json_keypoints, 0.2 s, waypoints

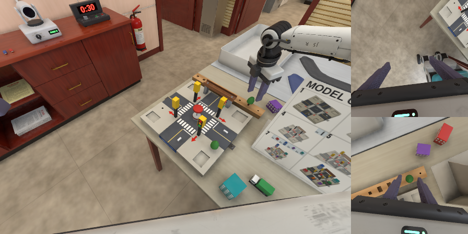R 566 -419 895, 3 -21 -98, -99 -14 0, 50. L 341 334 1163, 0 0 -100, 0 -100 0, 128. Base. Camera 143 -9 1347, 60 -8 -80, -13 -99 0
{"right": {"points": [562.4, -394.3, 1012.6, 600.5, -414.0, 895.2, 530.8, -424.0, 895.3]}, "left": {"points": [340.5, 334.4, 1283.3, 340.7, 260.4, 1163.3, 340.4, 408.4, 1163.3]}, "base": [0.0, 0.0, 0.000]}

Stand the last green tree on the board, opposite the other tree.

{"right": {"points": [562.1, -394.7, 988.5, 600.4, -415.3, 871.3, 530.7, -424.7, 871.2]}, "left": {"points": [340.6, 334.2, 1283.3, 340.8, 260.2, 1163.3, 340.6, 408.2, 1163.3]}, "base": [0.1, -0.1, -0.001]}
